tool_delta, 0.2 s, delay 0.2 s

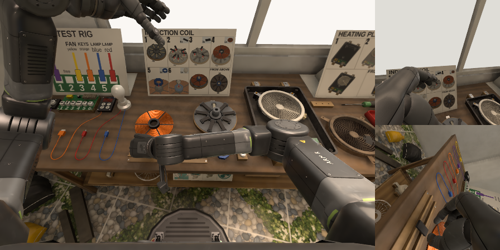R -147 535 277, 1 86 51, -100 0 1, 9, tips 15 30 125, 15 64 126, 6 43 74, -10 40 66, -21 39 60. L -59 164 408, 73 68 9, -1 14 -99, 96, tips 15 12 123, 21 -106 124, 4 -106 125, -13 -107 122, -28 -104 102. Base. Head 0 52. Camera 585, 0 81 59, 100 0 0

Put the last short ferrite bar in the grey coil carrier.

R504498507500500500499t500500500i500500500m500499500r500500500l500500500 L500500500500500500500 B500500500
